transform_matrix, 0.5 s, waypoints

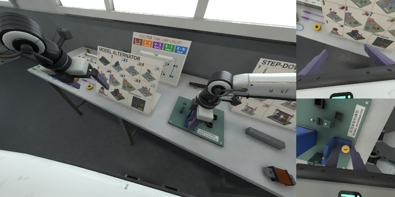R 423 -145 42, 1 0 -100, -99 12 -1, 36. L 429 342 192, 41 7 -91, 18 -98 0, 128. Base. Head 12 48. Camera 147 17 495, 65 14 -75, 21 -98 0
right matrix: -0.121 -0.993 0.009 0.423 -0.993 0.121 0.004 -0.145 -0.005 -0.008 -1.000 0.042; gripper: 0.036
left matrix: 0.895 0.176 0.410 0.429 0.160 -0.984 0.072 0.342 0.417 0.001 -0.909 0.192; gripper: 0.128
base: 0.000 0.000 0.000
head: 0.214 0.844

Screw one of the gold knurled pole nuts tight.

right matrix: 0.639 -0.769 0.014 0.423 -0.769 -0.639 0.009 -0.145 0.002 -0.016 -1.000 0.041
